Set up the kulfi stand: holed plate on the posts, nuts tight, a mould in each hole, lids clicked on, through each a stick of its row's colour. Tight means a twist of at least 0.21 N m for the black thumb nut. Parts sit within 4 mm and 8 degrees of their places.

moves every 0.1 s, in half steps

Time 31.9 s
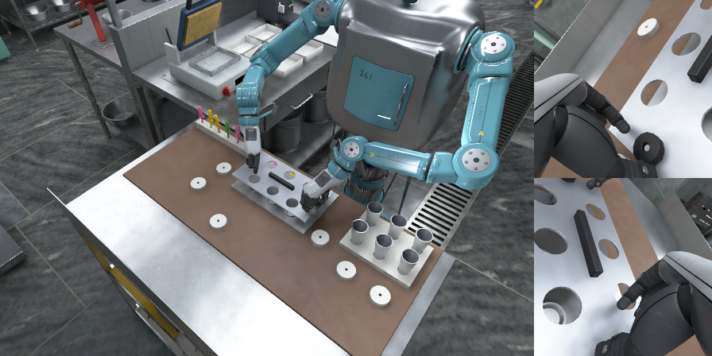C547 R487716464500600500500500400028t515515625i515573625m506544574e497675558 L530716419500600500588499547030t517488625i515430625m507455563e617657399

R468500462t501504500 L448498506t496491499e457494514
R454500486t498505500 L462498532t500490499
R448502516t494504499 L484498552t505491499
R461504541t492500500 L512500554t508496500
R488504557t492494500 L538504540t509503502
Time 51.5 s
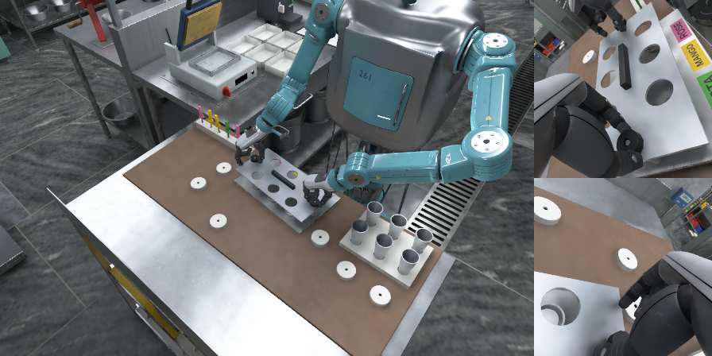C547 R482716469500600498401500484033t514512624i513577626m506544574e521693542 L532716425499600500590501456010t512471624i516434625m507455563e617640393

R500500500500474500500t500506500e481492528
R499500502500468500500t500508500
R499498502500464500500t500509500 Lt501464484
R497498501500462500500t499510500
R494500501499460502500t497510499
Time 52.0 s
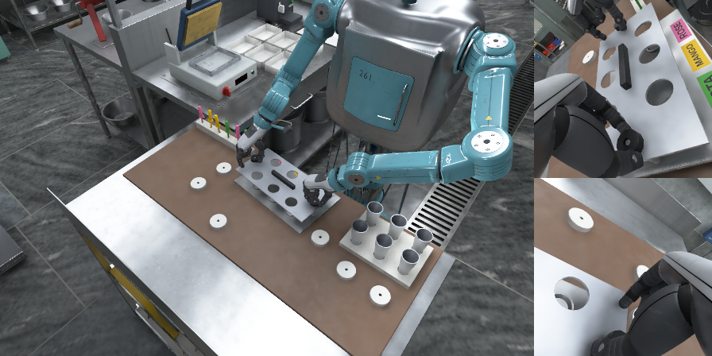C547 R483716469501600498411501454030t519515625i513577626m506544574e516691549 L532716425499600500590501455010t513470624i516434625m507455563e617640393

R493500503501460503500t496511499
R492500504502462501500t494511499
R491500503500462500500t491511499
R491500503499462502500t489511498
R489500505501460503500t487511498
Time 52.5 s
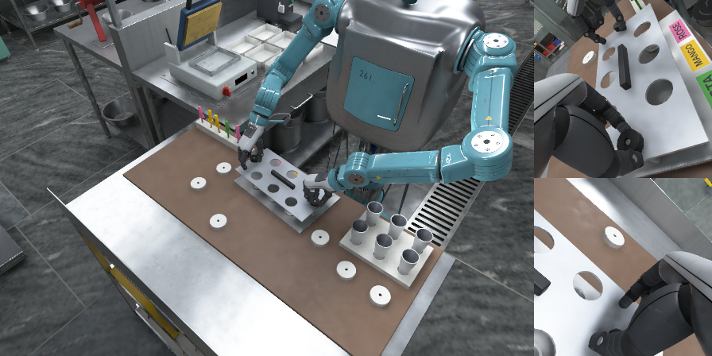C547 R484716468502600499432500426025t523520625i513577626m506544574e510686557 L532716425499600500589501455010t513470624i516434625m507455563e616640393

R487500506501460503500t486510497
R484500506501460503500t484509497 Lt501465484
R481500507501460503500t482507497
R480500508501460503500t480505498
R477500509501460503500t479503498
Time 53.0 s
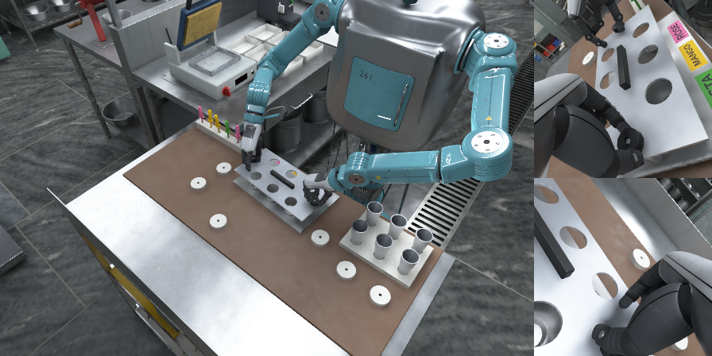C547 R485716468502600499462500408017t525528623i513577626m506544574e503680562 L532716426499600500589501455010t514469624i516433625m507455563e616640393

R477500509501460506500t477500498
R478500507501460506500t475497499
R477500509501460506500t473494499
R474500509501462503500t471492499
R474500509501468503500t470489499
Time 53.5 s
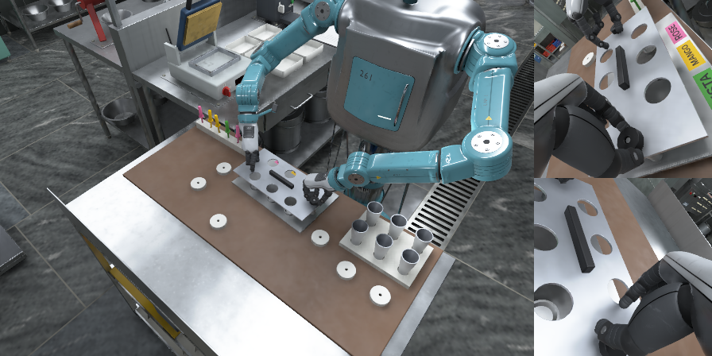C547 R485716468503600500494500400012t525533622i513577626m506544574e497674563 L532716426499600500589501455009t515468624i516432625m507455563e616640393

R473500508501478506500t468486499 Lt500467485i506539480
R473500508501488506500t467483498
Rt467480498
Rt467477497
Rt467475497
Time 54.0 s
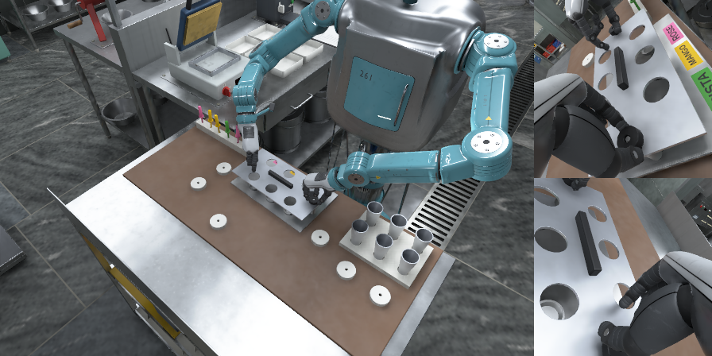C547 R486716468503600499501499400013t521532622i513577626m506544574e496673562 L532716426498600501589502455009t515467624i515431625m507455563e616641393

Rt466473496 Lt499470486
R473500511t466472496
R480500508t465470495
R486500507t466469494
R491500506t467468493
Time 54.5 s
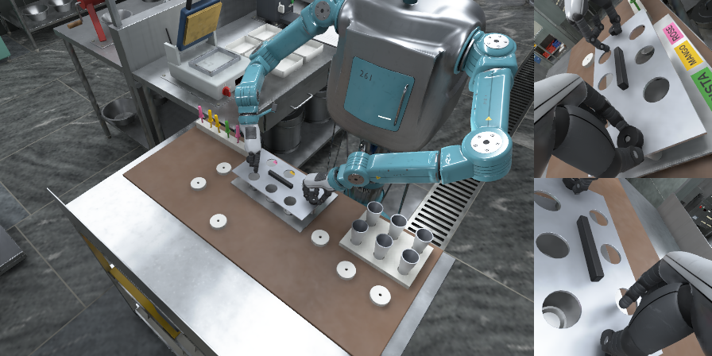C547 R488716467503600499501499400018t513527624i513577626m506544574e496673562 L532716426499600501589502455009t515467624i515431625m507455563e616641393

R493494507t468468492
R488486511t472470493
R481476514t476472493
R473470518t479478493
R486474514t507506502
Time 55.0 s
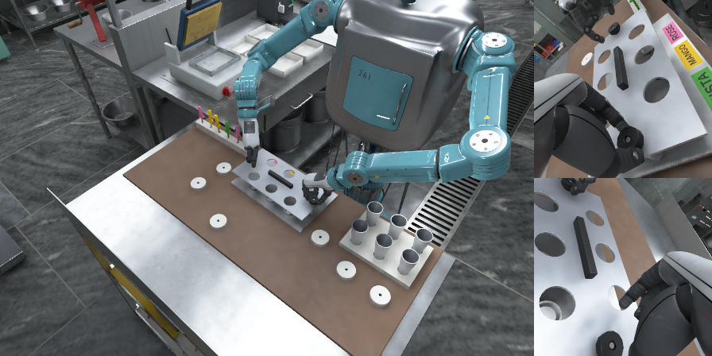C547 R485711469500600500501500400047t488498618i513577626m506544574e495672563 L532716426499600500589501455009t516468624i515432625m507455563e616640393

R488484518t522519506
R487492520t522521505
R489496517t515514502
R493498510t508507500
hold
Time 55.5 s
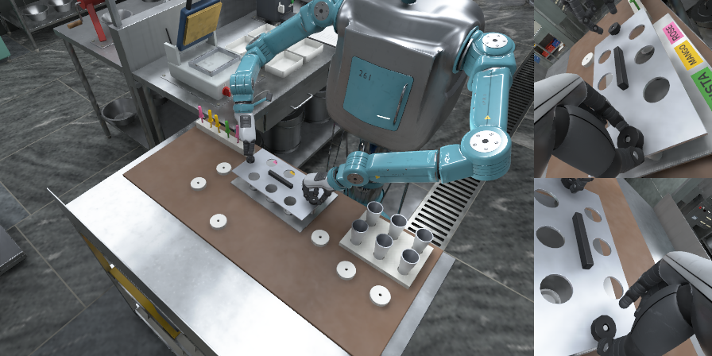C547 R483710473500600500502500400025t514520624i513577626m506544574e494668567 L532716426499600500589501455009t515468624i515432625m507455563e616640393

hold
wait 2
Rt500496501i499505501m500500505
Rt500486502i499515502m499502520
Rt500476501i502522500m498523542
Rt500473498i506524496m498555544
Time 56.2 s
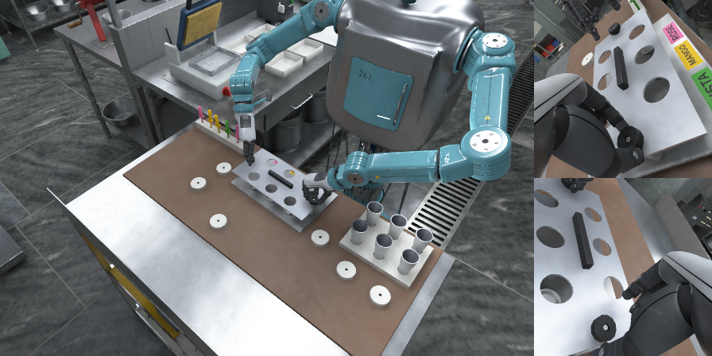C547 R483710473500600500502500400057t515503626i514596627m505554608e494668567 L532716426499600500589501455009t515468624i515432625m507455563e616640393

Rt500480497i505517496m498553529
Rm500536508
Ri502503499m500518500
hold
Ri502500500
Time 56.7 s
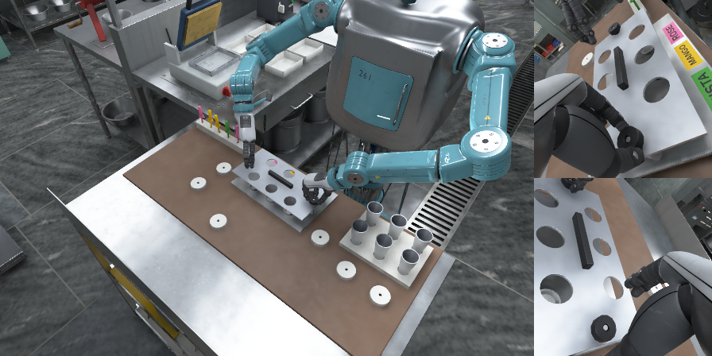C547 R483710473500600500502500400096t515488623i519607624m504606625e494668567 L532716426499600500589501455009t515468624i515432625m507455563e616640393

hold
Rt500508502i501497501m500497500
R501502498t500514502i500493501m500491500
R501504498t500516501i500489500m500488500
R501504498t500511500m500488500
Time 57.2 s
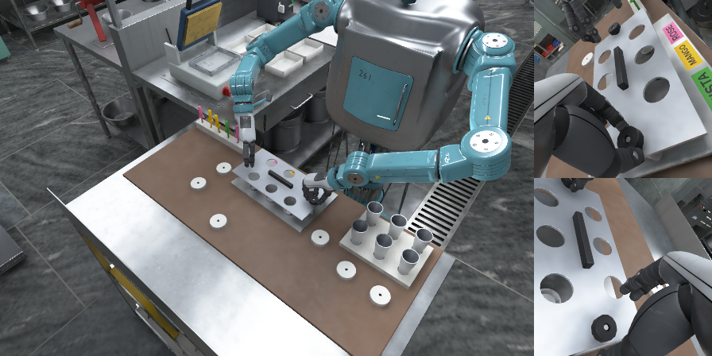C547 R483710473500600500501500400077t515503625i520594627m504596625e494668567 L532716426499600500589501455009t515468624i515432625m507455563e616640393

R501506498t500509499i501495498m500488500
R501506498t500511500i501493499m500488500
R502506501t500512500i501488500m500488500
R502506501t500505500i500487500m500489500
R501506498t500502500i500493500m500495500
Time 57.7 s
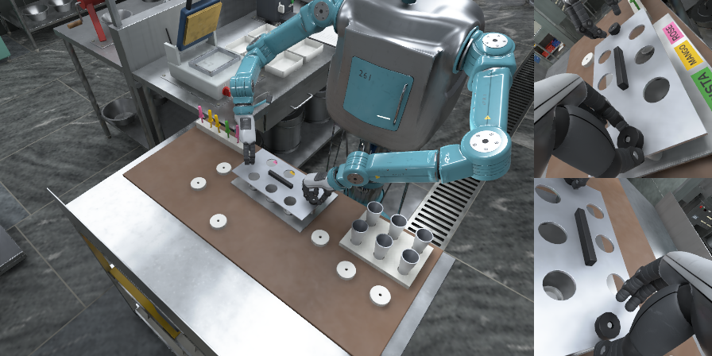C547 R483712473500600500501500400048t515515625i521579625m504578625e494669567 L532716426499600500589501455009t515468624i515432625m507455563e616640393

R501508498t500502500i500495500m500496500
R501508498i500497500
R501508498t500503500
R501508498t501513498i500491499m500495499
R500508500t500504500i500498500m500498500
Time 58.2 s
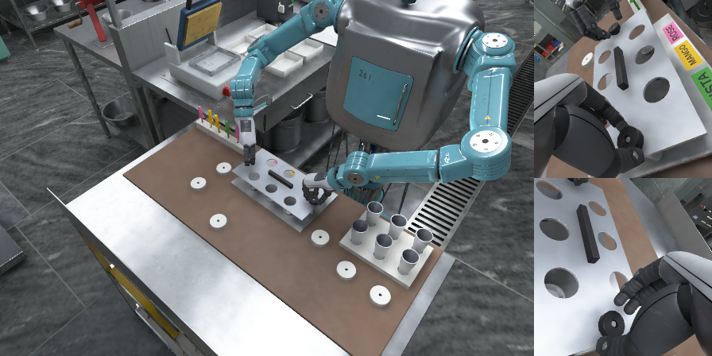C547 R483714473500600500502500400034t516523624i521572625m504573625e495669567 L532716426499600500589501455009t515468624i515432625m507455563e616640393

R500506500t500498500i500501500m500501500
R501506498
R503506499
R503506499
R501504498
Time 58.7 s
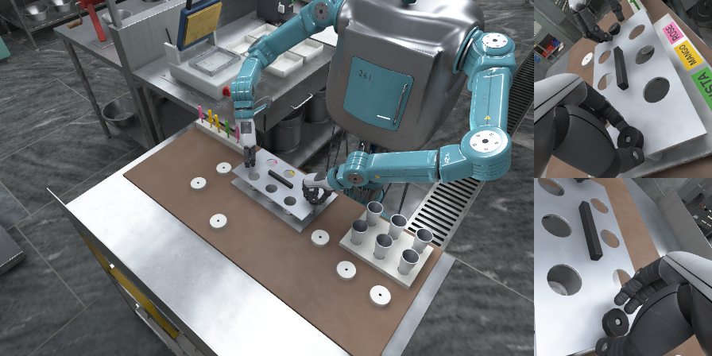C547 R483716473500600500502500400042t515519624i521575625m504575625e495670567 L532716426499600500589501455009t515468624i515432625m507455563e616640393

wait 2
R500500500
hold
Rt500503500i500498500m500497500
Rt500505500i500496500m500495500 Lt498470486i507541479
Rm500495500
Rt500504500i500496500m500495500
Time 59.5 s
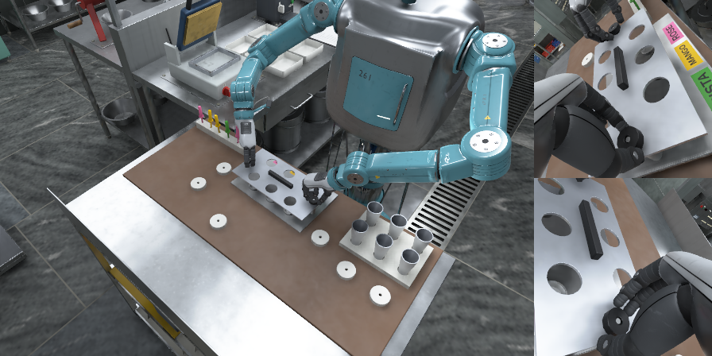C547 R483716473500600500501500400034t515522624i521572625m504571625e496670567 L532716426499600500589501455009t515468624i515432625m507455563e616640393

Rt500504500i500496500m500495500
Ri500496500m500495500
Rt500504500i500496500m500495500
Rt500504500i500496500m500495500
Rt500504500i500496500m500500499
Rt500508498i500496499m500497498
Rt502522493i499487496m501492497
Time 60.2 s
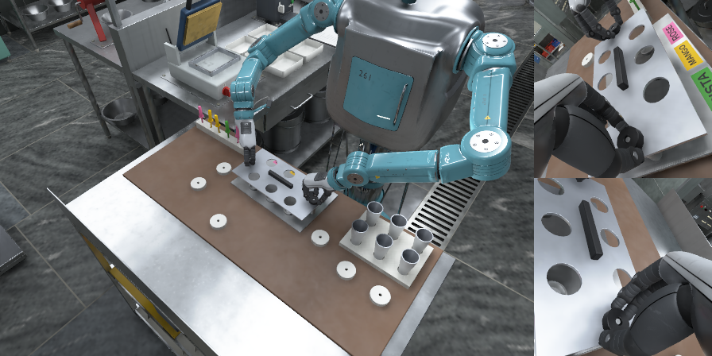C547 R483716473500600500502500400021t516529624i521565625m504565625e495670567 L532716426499600500589501455009t515468624i515432625m507455563e616640393

Rt502527490i499484494m501489496
hold
Rt502526490i499483494m500488496
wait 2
Rt502528489i500482494
Rt503531487i500480493m501487495
R501500498499504502500t503535484i499478491m501485494
R501500498499514502500t502528489i498483494m501488496
R501498498500526500500t502526490i498485495m501489496
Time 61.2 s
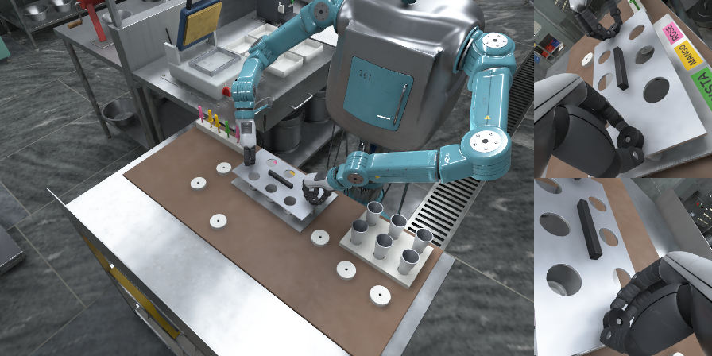C547 R483716473500600499497499400020t515530624i521564625m504565626e496671568 L532716426499600500589501455009t515468624i515432625m507455563e616640393

R499500497500530500500t503530488i499482493m501487495
R499500497500532500500t505533486i499480492m501485494
R498500499500532500500t507537483i499478491m500484493
R497500498502532501500
R496500499502532501500t510537483 Lt497470487
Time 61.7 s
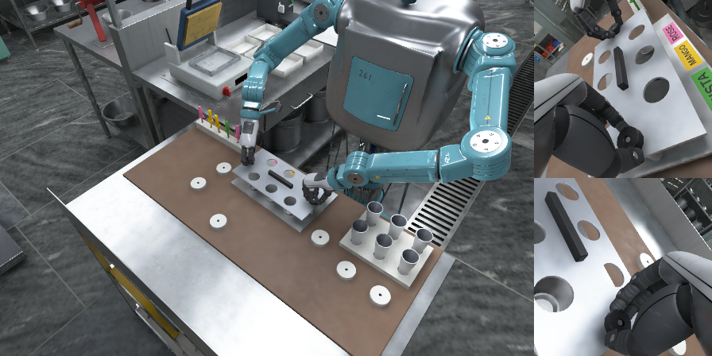C547 R483716473500600500470500405019t510530624i522562625m503565626e501675567 L532716426499600500589501455009t515468624i515432625m507455563e616640393

R496498499500530500500t511537483
R496498499500524500500
R496498499502516501500t514536483i497480491
R496498499502512501500
R496498499502512501500t517537483m502483493
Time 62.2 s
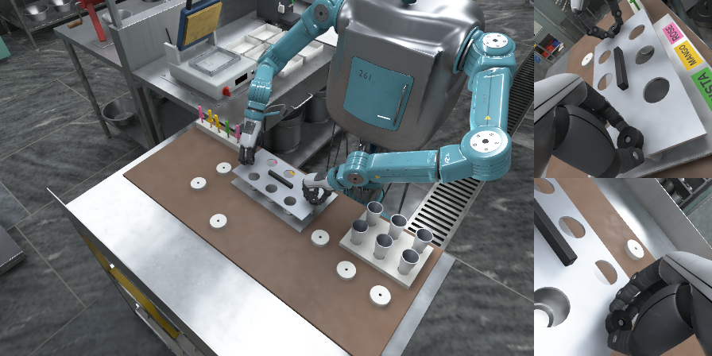C547 R484716473501600500454500411018t507530623i522561624m503565626e504679566 L532716426499600500589501455009t515468624i515432625m507455563e616640393

R500500500500500500500 L500500500500500500500
hold
Rt519538482m502483492 Li507541478
hold
Lt498468485
Rt516533486i498483494m501485494 Lt498472489i505535484
Rt507515496i499493498m500493498 L504500498500502500500t498488496i502516495
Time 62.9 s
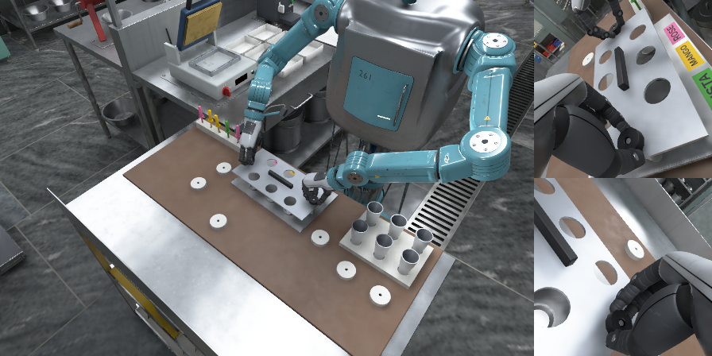C547 R484716473500600500455500411019t509530624i522562625m503566626e504679566 L532716426499600500589501455010t515470624i516433625m507455563e616641393

R500498500500504500500t499500500i500501500m500500501 L504498498500504500500t500501500i499500500
Rt500499500m500501500 Li500499500
Rt501498500i500502500m500501500 Lt499502500i500499500
Rt501498500i500502500m500502499 Lt499502500i501500500
R500498500t501496500i499504500m501504499 L500498500t499505500i500498500m500500501
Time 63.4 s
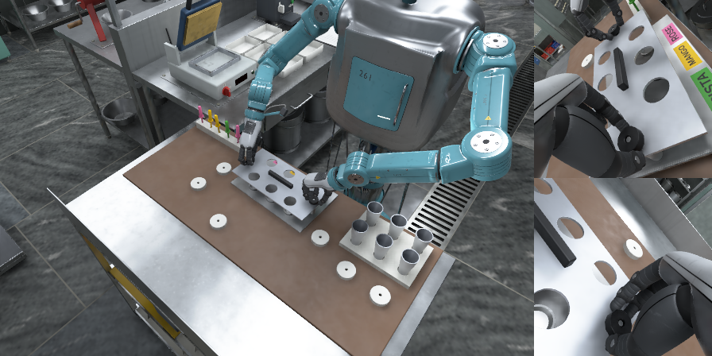C547 R484716473500600500453500412025t508526624i522565625m503568626e504679566 L532716426499600500589501454015t515472624i515429626m507455563e616641393

R498480499t504490500i499512500m501509499 L502480497500494500500t500512500i500491500m500501505
R494458498500498500500t505487501i499520500m501513500 L507456493500488500500t500516500i500483499m500501506
R478436493500494500500t505485500i499520500m500515499 L527446475501480498500t501515500i500486500m500500506
R458426487500492500500t504486500i500515500m500513500 L548452453499472497500i500494500m499500506
R437430479502492501500i500506500 L565468435499472497500i500501500m499500505
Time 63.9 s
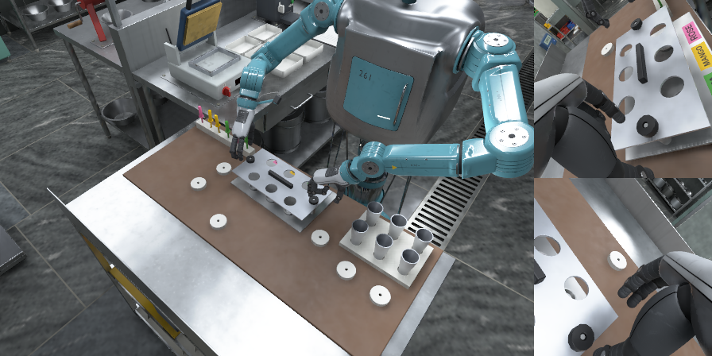C547 R477702471500600500457500410066t514507624i521589625m504587625e498675563 L539705419499600500595501469040t515490624i515413625m506456572e625635390

R422442477503492499500t501495500i500501500m500503500 L570486427500474500500t500502500e587480486
R416450475500492500500 L573498426500474500500m500500502
R416454475500494500500 L572498428501476498500
R430460479500494500500 L564498437501480498500
R446468483 L548500450500484500500
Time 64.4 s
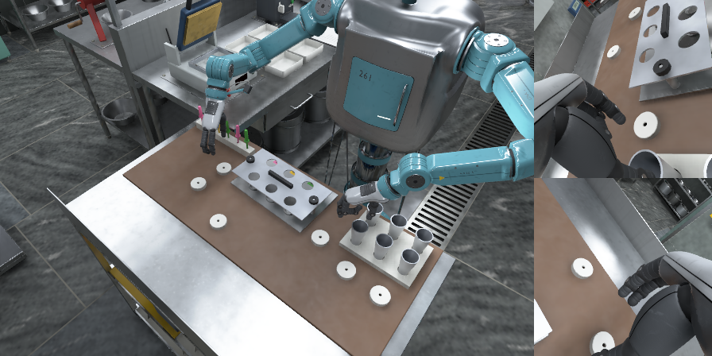C547 R457690465501600501463501407069t515504624i521589625m504589625e488667551 L558704401499600500600501490041t515492624i515415625m506456574e647631388

R468482491499498502500 L528500473498490499500
L511500491
L501500498
R500500500
hold
Rt501499500i500502500m500497499
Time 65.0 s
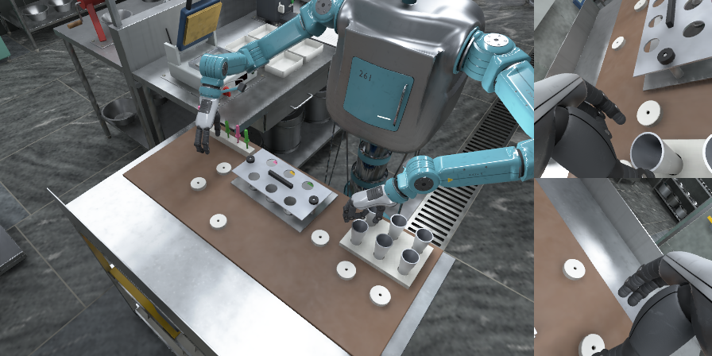C547 R454688464500600500463500407069t515504624i521589625m504588625e486665549 L560704398500600500600500493041t515492624i515415625m506456574e651631389

Rt501495501i498507501m500480493
Rt500489500i496513500m501464476
Rt500486499i495512499m502462462
Rt500489498i496509498m502477459
hold
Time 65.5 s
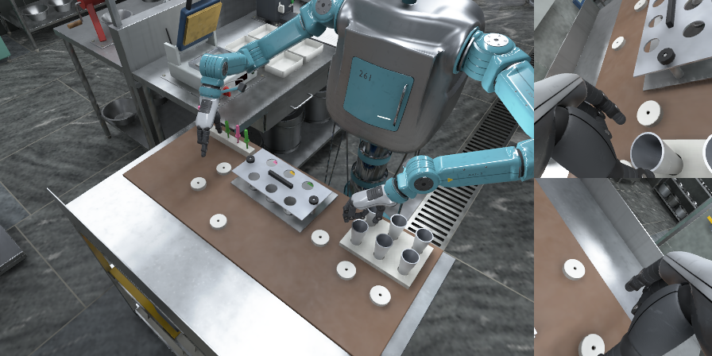C547 R454688464500600500463500407070t515489623i516605624m506545581e486665549 L560704398500600500600500493041t515492624i515415625m506456574e651631389

Rm500499489
Rm500499496
hold
hold
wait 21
L500514500t500495500i500506500
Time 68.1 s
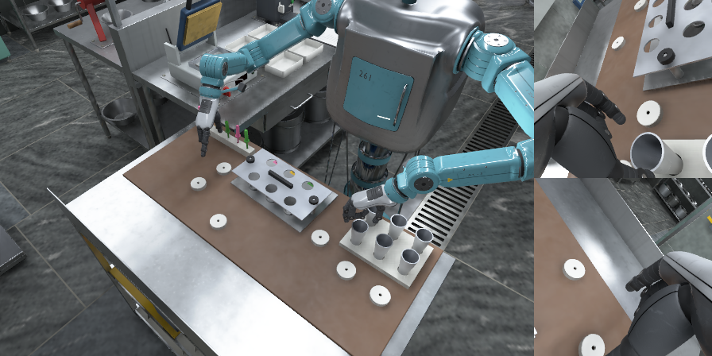C547 R454688464500600500463500407071t515488623i515605624m506543574e486665549 L560704398500600499600500493040t515491624i515415625m506456574e651631389

L500530500
L502538501i500505500
L502538501t500496500i500505500
L500528500i500505500
L500518500t500497500i500505500
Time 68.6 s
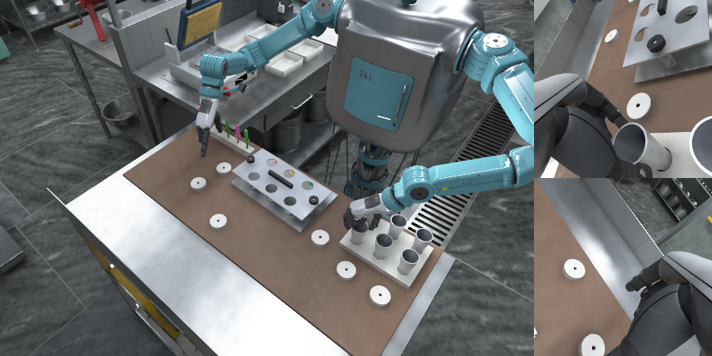C547 R454688464500600500463500407071t515488623i515605624m506543574e486665549 L560713398500600500600500493029t515485624i515424625m506456574e650635389

Lt500496500i500505500
Lt500496500i500505500
L500500500t500496500i500505500
L500496500t500497500i500503500
L500476500t500493499i500507499m500500498e504482498
L498448499501502498500t501488498i501511497m500500497e505468496
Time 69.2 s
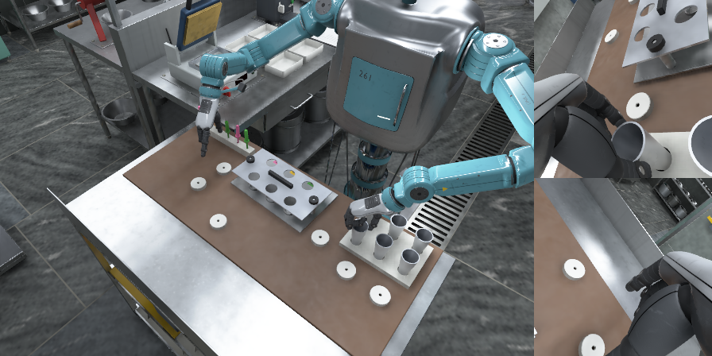C547 R454688464500600500463500407071t515488623i515605624m506543574e486665549 L560712398500600500600500493026t515483625i515428626m506456574e650634389

L491424506m500500497e501460496
L480410516500504500500t501487498i502513497m500500497
L460418531500504500500m500500497
L441436545500504500500m500500497
L426462557500504500500t501487498i501512498m500500497
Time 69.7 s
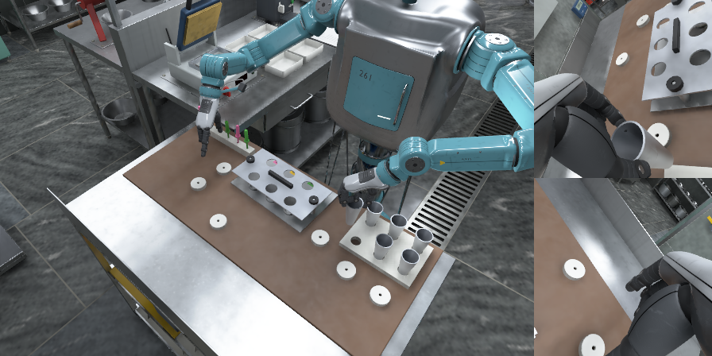C547 R454688464500600500463500407071t515488623i515605624m506543574e487665549 L552692404500600500600500490024t515482624i516429625m506456569e645626387

L418484561502504501500e411494500
L416498564502504501500m500500497
L418504565500504500500
L418504565m500500497
L416504564500502500500
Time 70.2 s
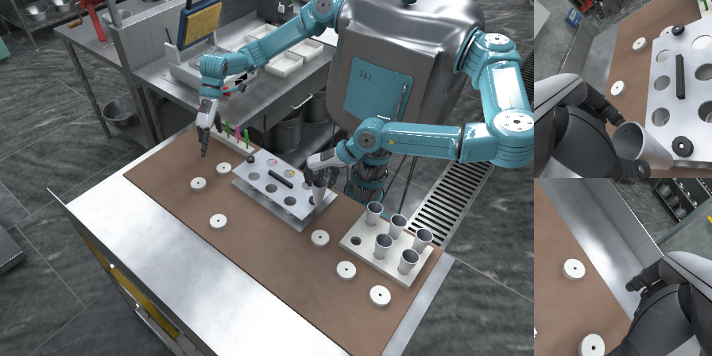C547 R454688464500600500463500407071t515488623i515605624m506543574e486665549 L530690421501600500599499487024t515482624i516429625m506456565e619627390

L417504563499504502500e407506534
L419506564m500499499e410504541
L417504563501504503500e413506548
L416504564
L416504564500504500500
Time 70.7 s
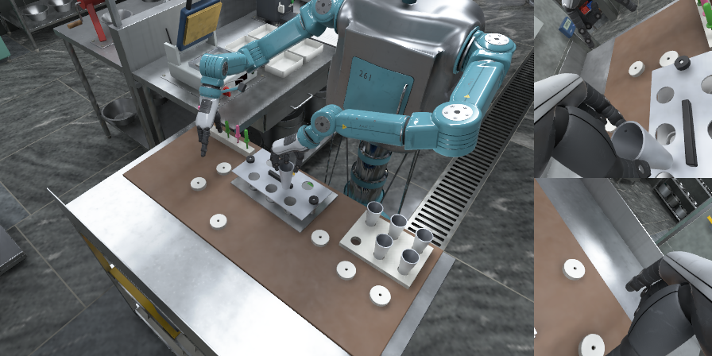C547 R454688464500600500463500407071t515488623i515605624m506543574e486665549 L508692438501600501599500484025t515482624i516429625m506455563e595629402

L417504563
L417502563499502502500e430532576
L421506560501502503500e441548581
L440516547501502503500e456540569
L461524529499502502500
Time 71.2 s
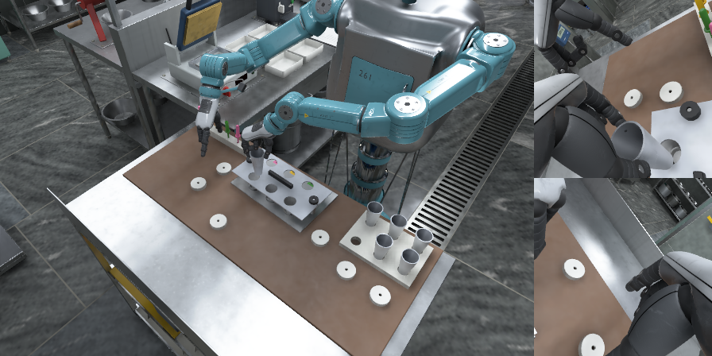C547 R454688464500600500463500407071t515488623i515605624m506543574e486665549 L488694454501600501598499481025t515482624i516429625m506455563e578637422

L482516512
hold
hold
hold
hold
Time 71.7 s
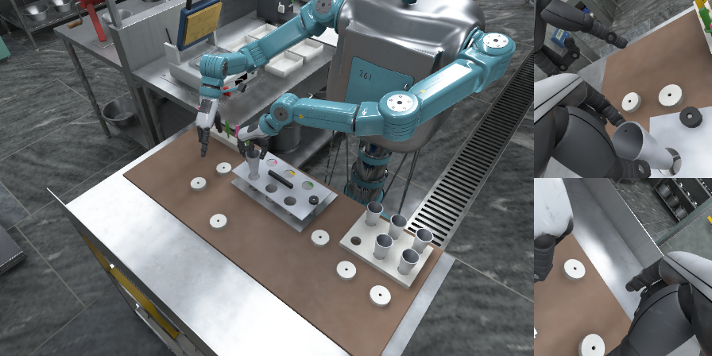C547 R454688464500600500463500407071t515488623i515605624m506543574e487665549 L485696456500600500598500481025t515482624i516429625m506455563e576638425

L498508499
L497516498
L498530499
L500542500
L500552500499500502500
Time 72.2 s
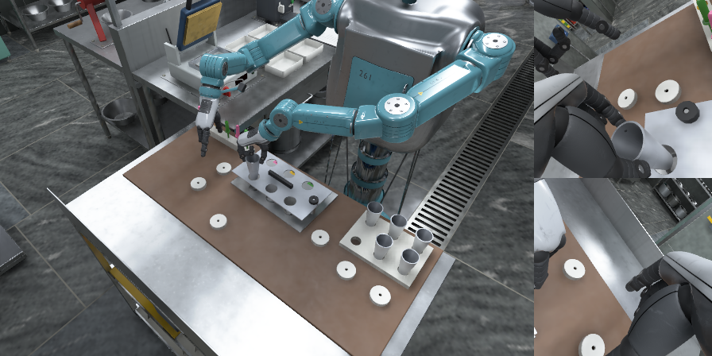C547 R454688464500600500463500407071t515488623i515605624m506543574e486665549 L485702456500600500598500481025t515482624i516429625m506455563e576642427

L500552500e502542518
L500544500
L500532500
L500516500
hold
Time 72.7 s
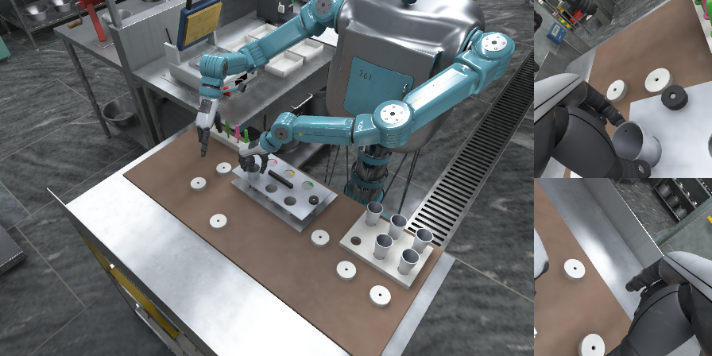C547 R454688464500600500463500407071t515488623i515605624m506543574e487665549 L485711456500600500598500481025t515482624i516429625m506455563e576649430

hold
hold
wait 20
L500500500500502500500t501491499i500508499
L500500500500504500500t500498500i500502500
Lt500501500i500499500
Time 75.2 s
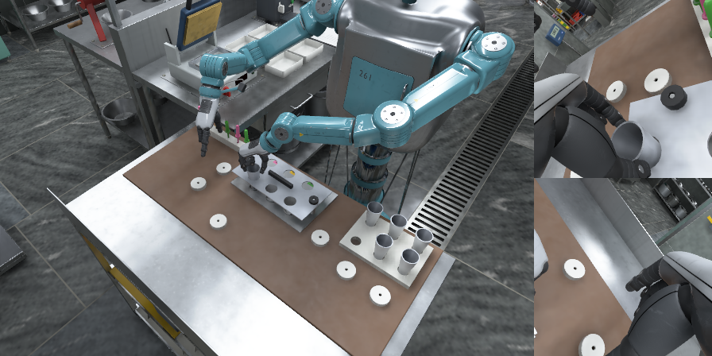C547 R454688464500600500463500407071t515488623i515605624m506543574e487665549 L485711456500600500598500479025t515482624i515428626m506455563e576649430

Lt500502500i501499500
Lt500502500i500498500
L500496500t500502500i500498500
L503472499t500506500i500492500m500501503
L509448494t500508500i500490500m500500506
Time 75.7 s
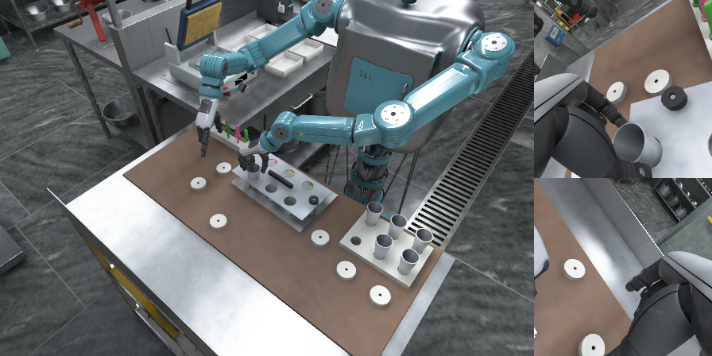C547 R454688464500600500463500407071t515488623i515605624m506543574e486665549 L485709456500600500598500479031t515486624i515424626m506456563e577648429

L536436483t500506500m500500506
L562440469m500500506
L584464460m500501505e564482411
L595492455501500498500m500501504e576492416
L600506454
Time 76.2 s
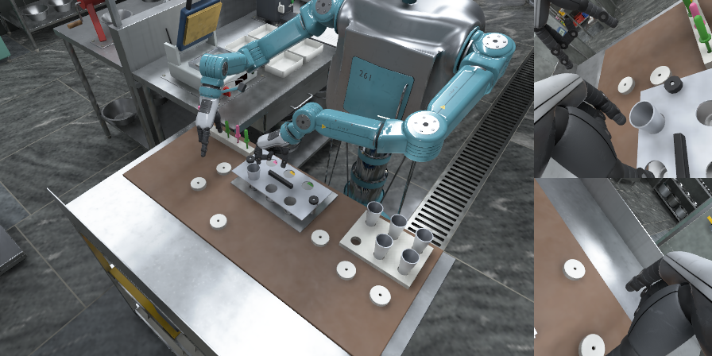C547 R454688464500600500463500407071t515488623i515605624m506543574e487665549 L502698448499600499598501479040t515492624i515416626m506457573e590643409

L602510452
L602510452t500499500m500500501
L602512452
L600512454
L600512454e601492464
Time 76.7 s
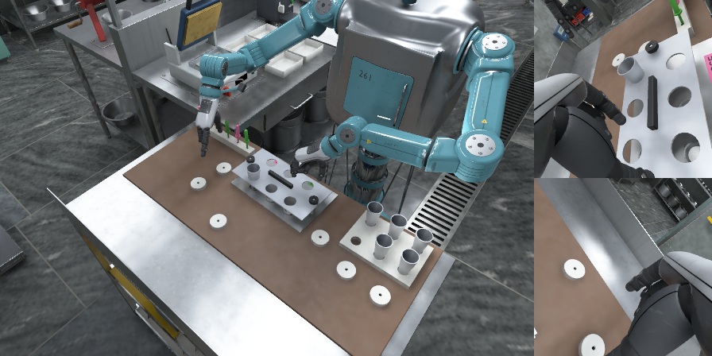C547 R454688464500600500463500407071t515488623i515605624m506543574e486665549 L528700435499600500598501479040t515491624i515416626m506457574e616644394

L600510454501498498500e604486471
L602510452
L602512452
L600510454
L599510456
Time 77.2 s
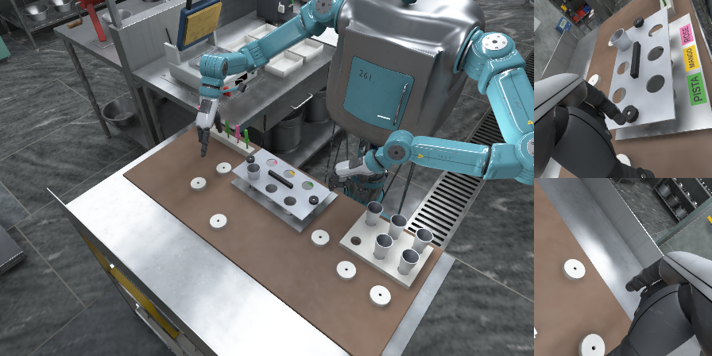C547 R454688464500600500463500407071t515488623i515605624m506543574e487665549 L555702423499600500598501480040t515491624i515416626m506457574e645641390

L597510456
L580508462
L560506471
L533504483
hold
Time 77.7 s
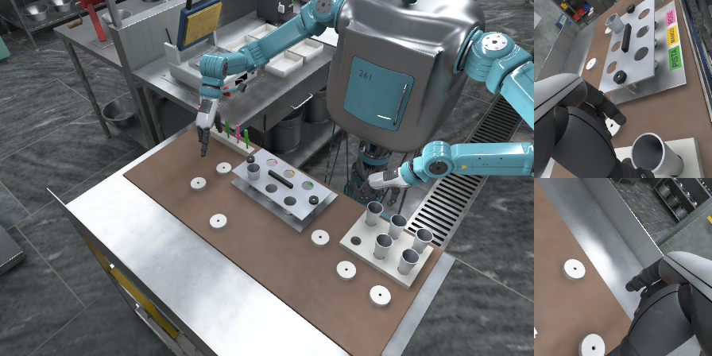C547 R454688464500600500463500407071t515488623i515605624m506543574e487665549 L574704414499600500598501480040t515491624i515416626m506457574e665636393

hold
hold
hold
hold
hold
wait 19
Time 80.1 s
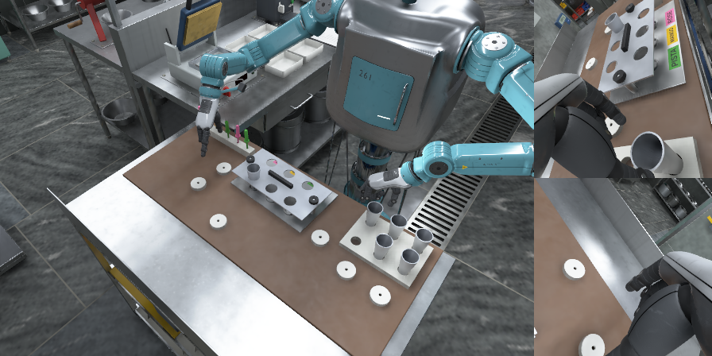C547 R454688464500600500463500407071t515488623i515605624m506543574e487665549 L574704414500600500598500480040t515491624i515416626m506457574e665636393

L502516501t500497500i500502500
L501530503t500496500i500504500
L501538503t500496500
L500536500t500496500i500504500
L500528500t500496500i500505500e489506498
